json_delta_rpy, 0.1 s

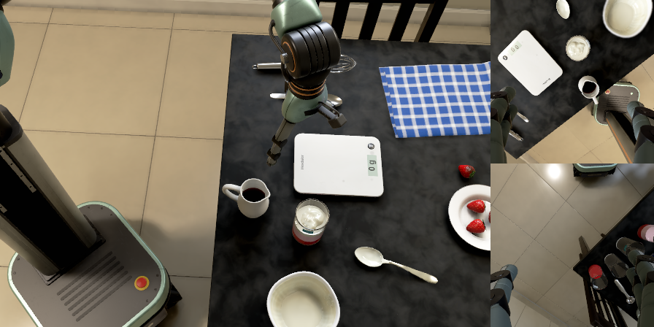R 657 -237 402, 0 0 -100, 0 100 0, 126, tips 0 -75 146, 12 74 147, -12 74 147. L 395 482 335, 5 0 -100, 2 -100 0, 126, tips 0 75 145, 12 -74 147, -12 -74 147. Camera 699 64 1182, -34 31 -89, 67 74 0

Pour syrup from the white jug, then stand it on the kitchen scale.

{"left": {"position": {"x": -0.9, "y": -1.6, "z": -20.3}, "rotation": {"roll": -0.2, "pitch": -2.6, "yaw": 1.6}}}
